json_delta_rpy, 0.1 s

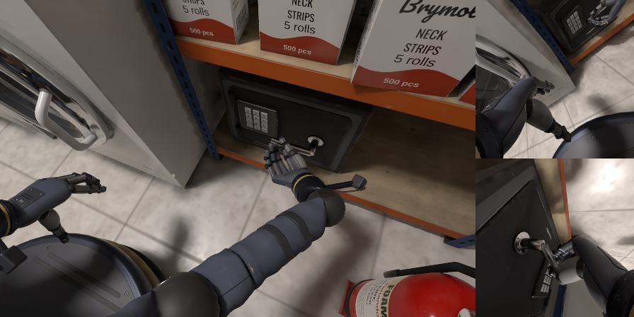R 656 -289 258, 72 68 11, -1 17 -98, 12, tips 16 39 122, 22 65 128, 4 68 128, -12 51 122, -28 53 109. L 305 25 346, 0 0 -100, -100 0 0, 96, tips 15 12 123, 21 -106 124, 4 -106 125, -13 -107 122, -28 -104 102. Camera 326 -388 855, 37 28 -89, 41 -91 -11

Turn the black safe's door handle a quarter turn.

{"right": {"position": {"x": -7.9, "y": 3.0, "z": -0.6}, "rotation": {"roll": -0.4, "pitch": -0.2, "yaw": -1.6}, "grip": 0.00}}
